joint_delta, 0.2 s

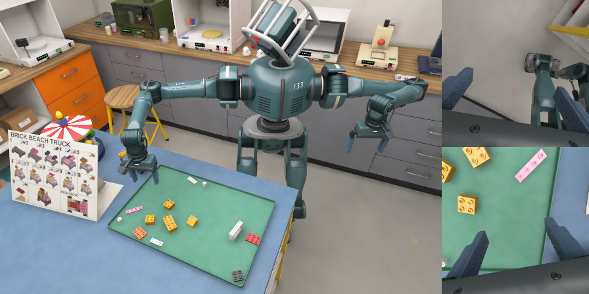R joints 109 83 -109 90 -88 90 13, 408 -521 114, 0 -1 -100, -10 -99 1, 77. L joints 134 96 -120 144 -81 102 -130, 249 328 148, 0 1 -100, 0 -100 -1, 110. Torso joints 385. Base. Camera 1116 -137 906, -75 -9 -66, -8 100 -5

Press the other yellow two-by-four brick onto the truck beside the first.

R517395443453543456756500 L500501500500500500499500
